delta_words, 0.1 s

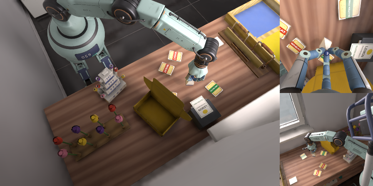R 247 878 417, 0 100 0, -1 0 -100, 7, tips 0 -12 146, 10 7 147, -10 6 146. Base. Camera 1007, -3 93 36, 100 3 0

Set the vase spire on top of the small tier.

R right 0 close 7t500512493i482489488m515492491 B487496500
